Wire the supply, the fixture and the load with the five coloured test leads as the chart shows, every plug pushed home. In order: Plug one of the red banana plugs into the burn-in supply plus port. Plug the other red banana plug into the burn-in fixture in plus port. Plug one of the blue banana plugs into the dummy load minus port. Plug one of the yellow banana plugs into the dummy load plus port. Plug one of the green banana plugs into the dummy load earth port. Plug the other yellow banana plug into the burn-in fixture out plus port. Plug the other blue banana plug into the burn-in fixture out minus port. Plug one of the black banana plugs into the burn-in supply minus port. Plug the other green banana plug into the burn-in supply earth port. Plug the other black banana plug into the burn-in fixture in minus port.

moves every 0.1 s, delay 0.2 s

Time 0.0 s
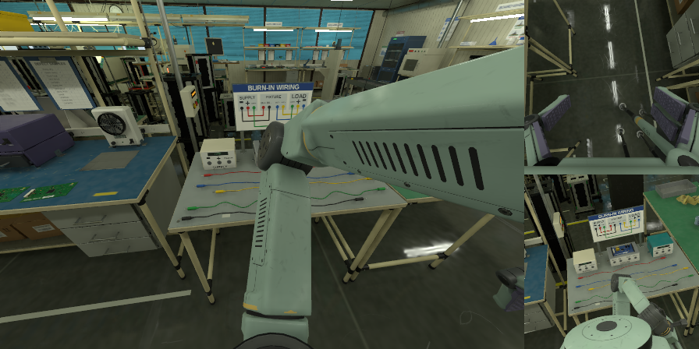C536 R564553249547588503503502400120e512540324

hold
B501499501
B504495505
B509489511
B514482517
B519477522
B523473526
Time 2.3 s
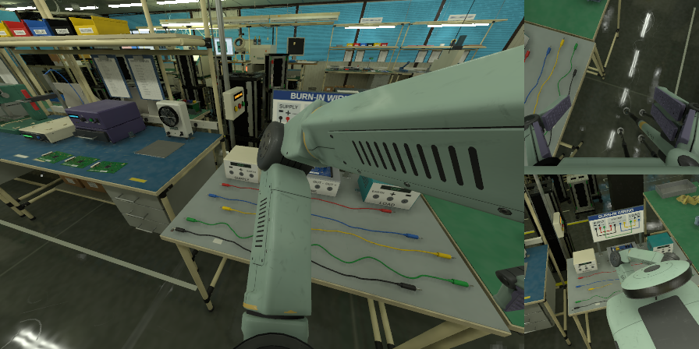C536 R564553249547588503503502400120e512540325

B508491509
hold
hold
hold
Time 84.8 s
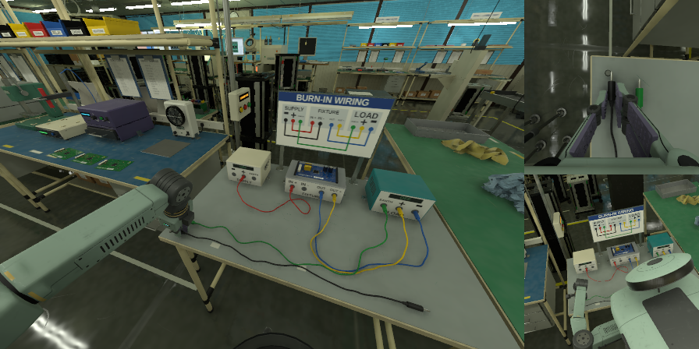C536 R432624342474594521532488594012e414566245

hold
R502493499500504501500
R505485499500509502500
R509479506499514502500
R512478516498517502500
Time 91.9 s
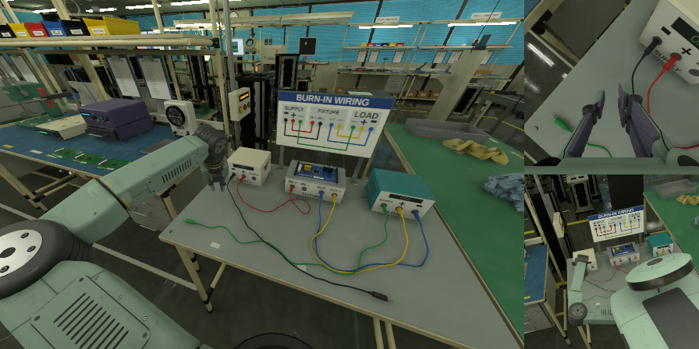C536 R457608379486593534592500539022e422560279

R493506476501481497500
R492507476501481497500
R492508475501481498500
R492509476501481498500
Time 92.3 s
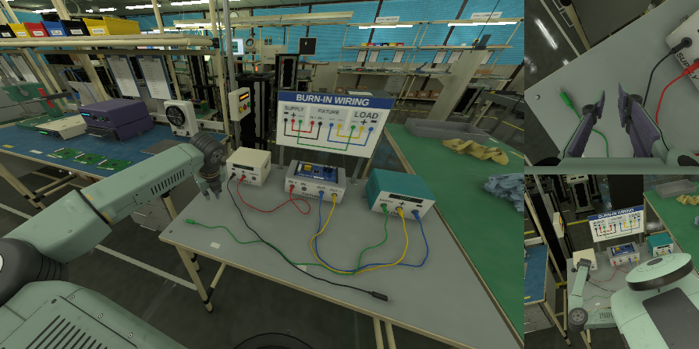C536 R454610367481593531575494565022e419559270

R492510476501481498500
R492510476501481497500
R493509476501482497500
R493509477500482498500
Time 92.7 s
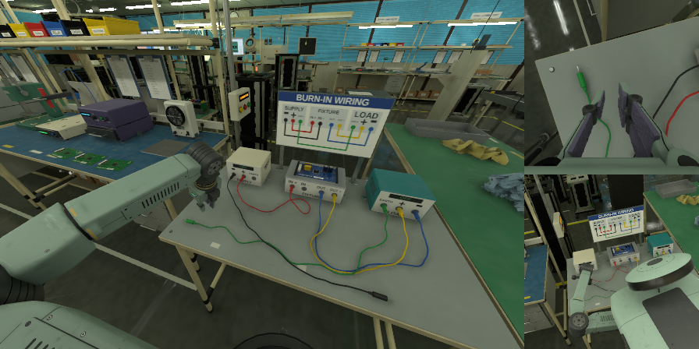C536 R451613358476593528557491581022e418559265

R495507482500486499500
R497505488500490499500
R498503494
R499501498500498500500
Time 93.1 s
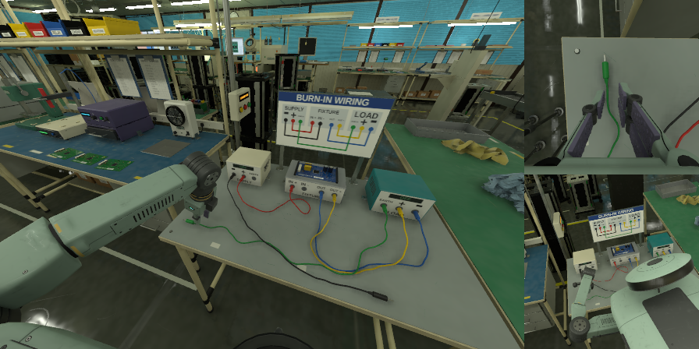C536 R448617349473594522535488593022e416559258

hold
hold
R492502503500500499500
R484506506
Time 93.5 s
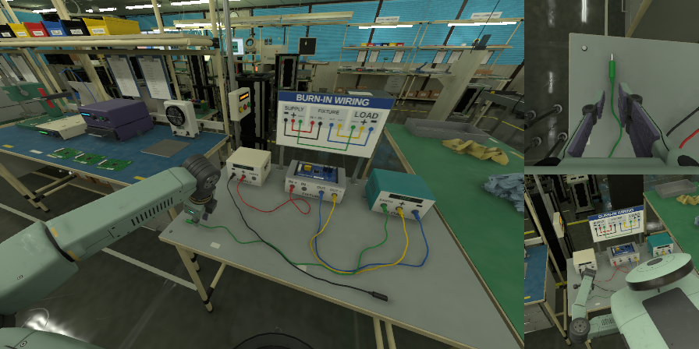C536 R447618348472594522532488594022e416559258

R479510508499500499500
R480512509499500499500
R486512508
R492512505
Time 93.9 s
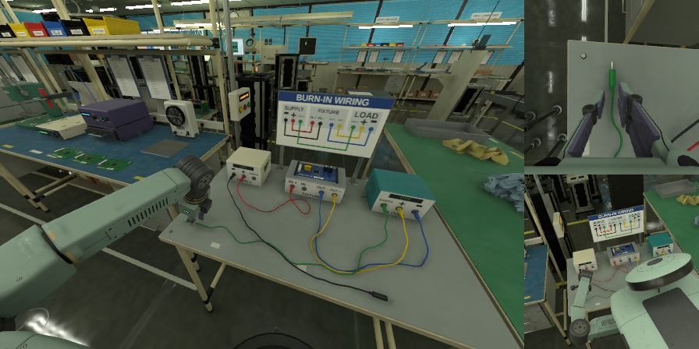C536 R441620350473594521531488594022e416562257

R497507502
hold
hold
R501500500500500500478
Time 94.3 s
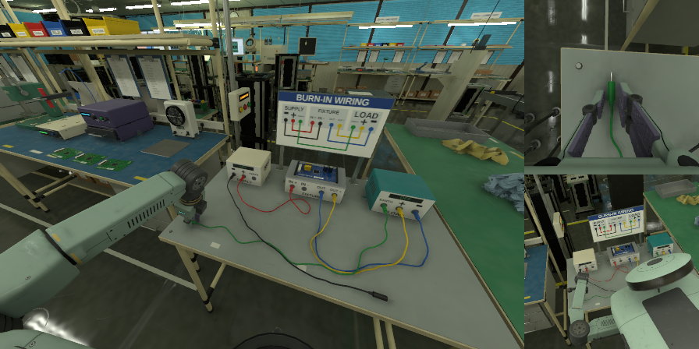C536 R438624352474594521531488594022e415564258

hold
hold
hold
hold
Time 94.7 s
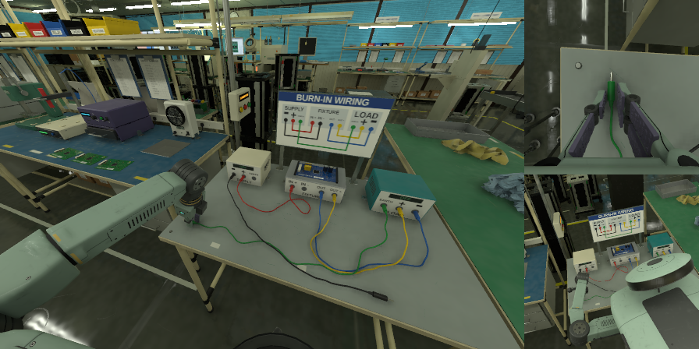C536 R438624352474594521531488594013e415564258

hold
hold
hold
R502493499500504500500
R505485498500509501500
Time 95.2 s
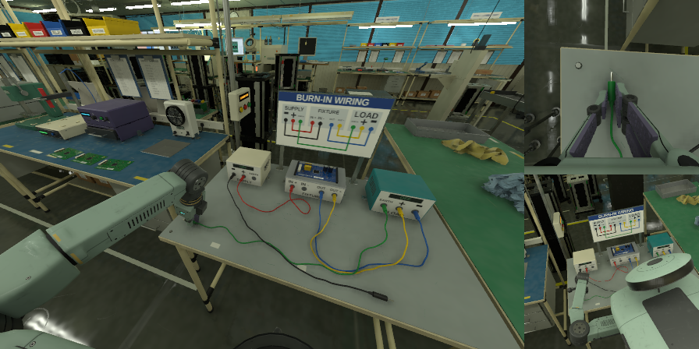C536 R438624352474594521531488594012e415564258

R511479503499515502500
R517478510499518502500
R522479516498520502500
R523479518499520502500
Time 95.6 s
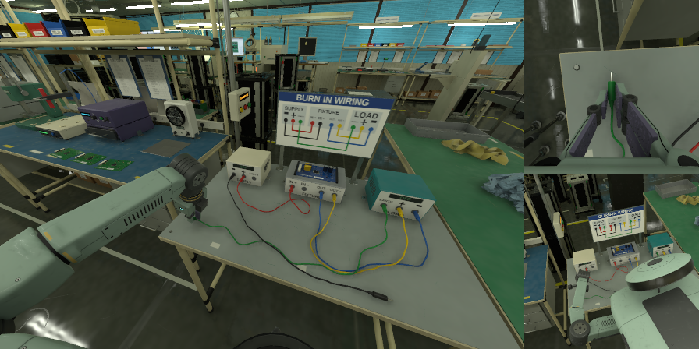C536 R442617354476594524548490587012e416561258

R524480518499520502500e505496519
R524481518499520502500
R524484519499521502500
R523486519499521503500
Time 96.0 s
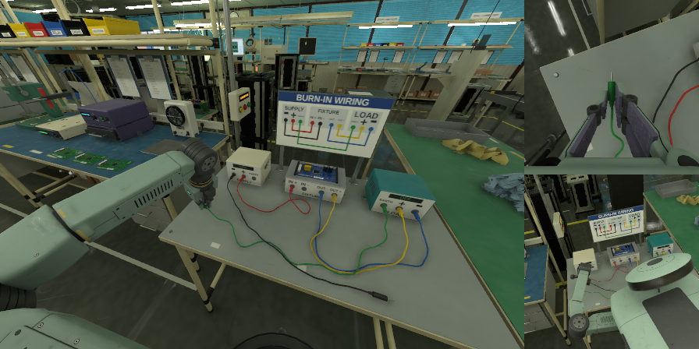C536 R452609361481594529571493570012e418559265

R524490519499520503500
R523493518499520503500
R523497519500520503500
R523501519500520503500
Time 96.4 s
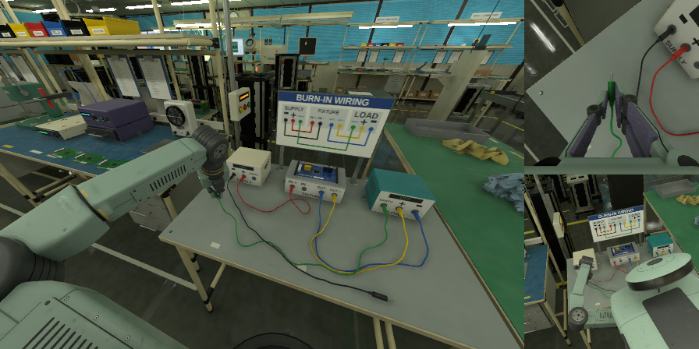C536 R462604368486594532589498546012e421557274

R524505519500520503500
R524508519500520503500
R524511519500520503500
R525514519501520504500
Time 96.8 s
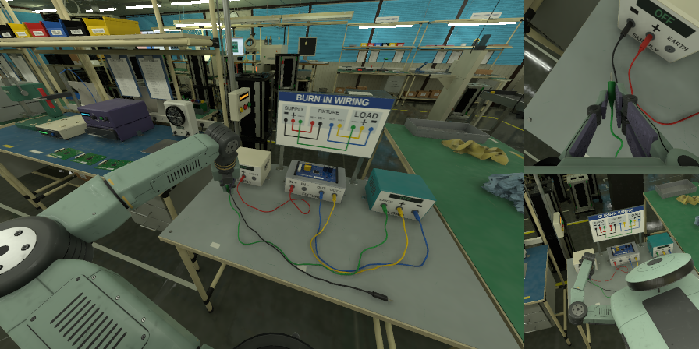C536 R471606376491593535598502520012e424559282

R524515519501520504500
R524514519501521504500
R521514520500520503500
R519513522501519503500
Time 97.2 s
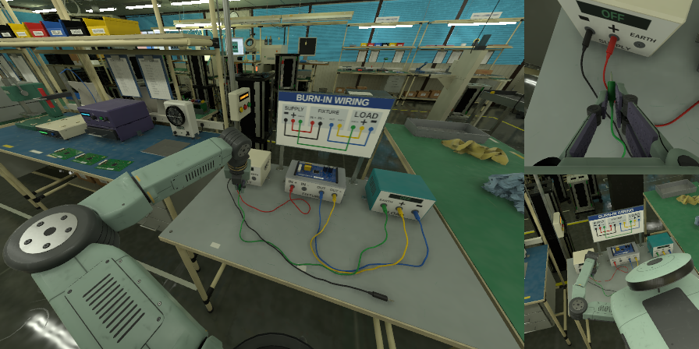C536 R481611384496593537599508491012e428562291

R514510521501515503500
R508506516501510502500
R504502509501506501500
hold
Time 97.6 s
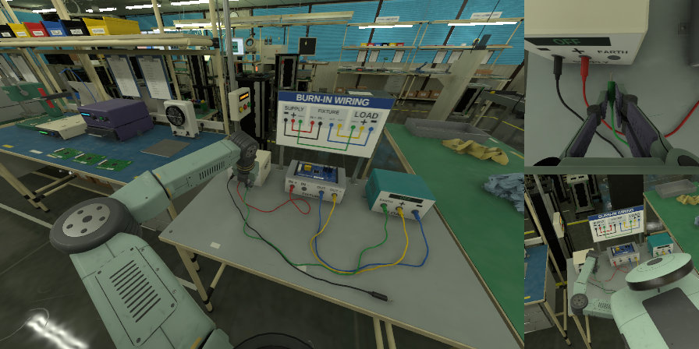C536 R487616391500593538595512471012e431565297

R500500500500500500500
hold
hold
R501500502
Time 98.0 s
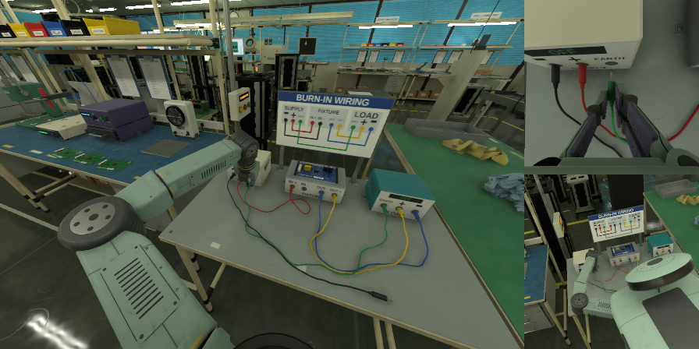C536 R488616393501593538594512468012e432566298

R501499504499500500500
R501499504498500501500
R501499504498500501500
R502499504
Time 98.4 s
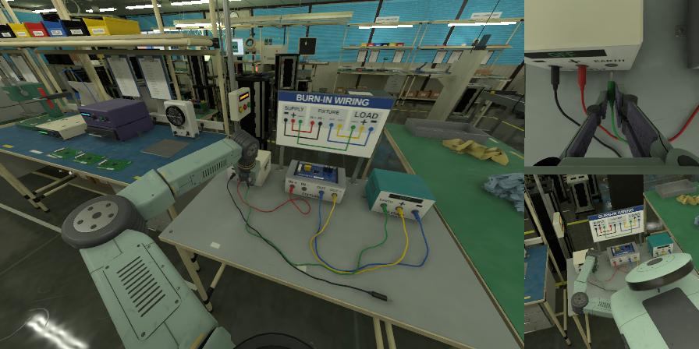C536 R488616394501593537594512468012e433566300

R502499505499499500500
R502500505
R501500505499500500500
R501500505
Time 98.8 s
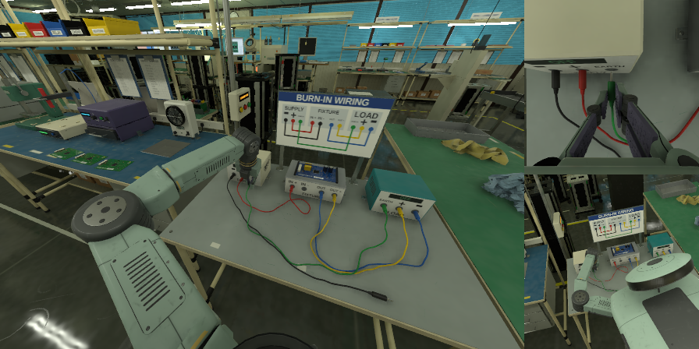C536 R489615396500594535594512468012e435565302

R502500506
R502500506
R502500507
R502501507
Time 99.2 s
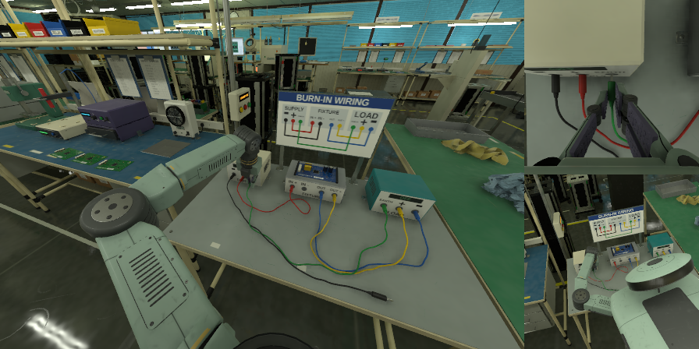C536 R489615398500594534594512468012e437565304

R502501506
R503500508
R503500509
R503500508502500500500
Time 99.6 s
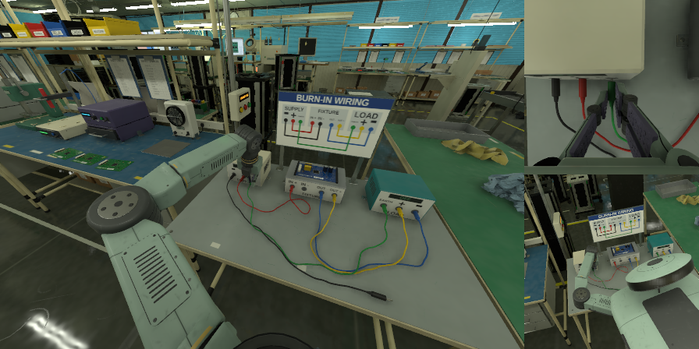C536 R490616400500594533594512468012e438565306

hold
hold
R500500502
R500500501502500499510
R500500500
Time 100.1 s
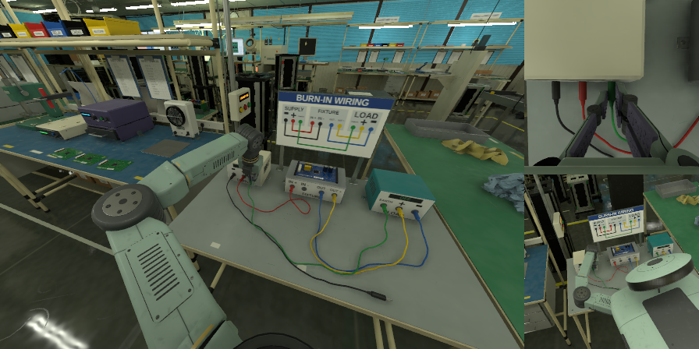C536 R490615400499594533594512468012e439565306

hold
hold
R499499499
R500492493500501500500
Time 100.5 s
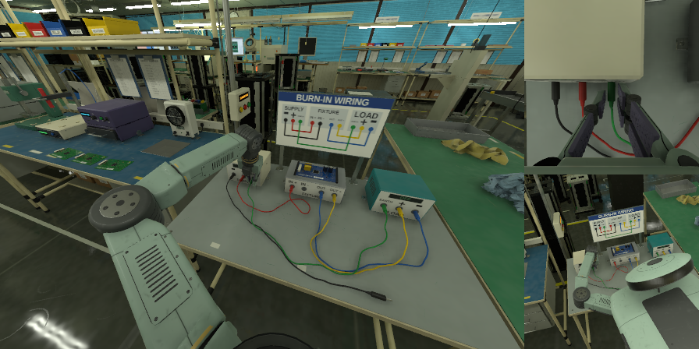C536 R490615400500594535594512468022e438565305

R502484485500504500500
R512484474499509500500
R523491465499515500500
R530496460499519500500
